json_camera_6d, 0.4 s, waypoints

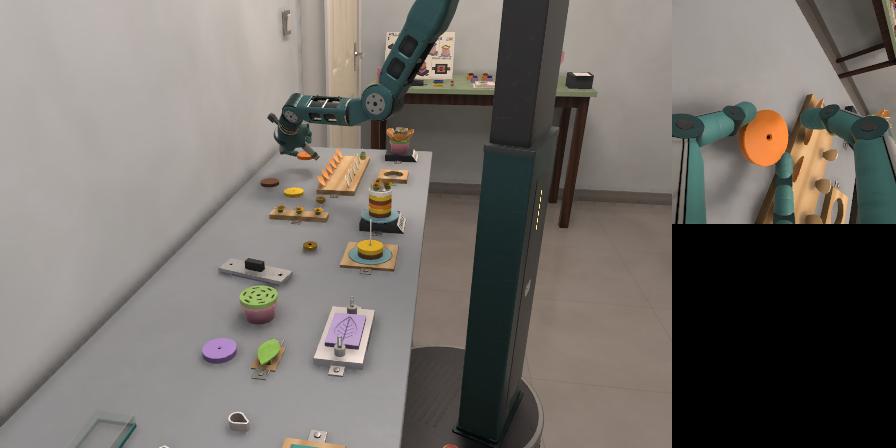R -95 -240 1764, 34 25 91, 91 -34 -25, 53, tips 0 -38 152, 23 13 150, -35 20 152. Base. Camera 560, -1 -92 -40
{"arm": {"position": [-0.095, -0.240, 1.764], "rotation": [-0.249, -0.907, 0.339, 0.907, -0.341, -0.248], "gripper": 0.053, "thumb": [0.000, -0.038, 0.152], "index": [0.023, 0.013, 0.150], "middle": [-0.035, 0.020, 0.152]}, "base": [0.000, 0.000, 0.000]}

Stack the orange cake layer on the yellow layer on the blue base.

{"arm": {"position": [-0.155, -0.232, 1.689], "rotation": [-0.495, -0.845, 0.203, 0.869, -0.488, 0.083], "gripper": 0.038, "thumb": [0.000, -0.029, 0.150], "index": [0.023, 0.013, 0.149], "middle": [-0.023, 0.013, 0.149]}, "base": [0.000, 0.000, 0.000]}
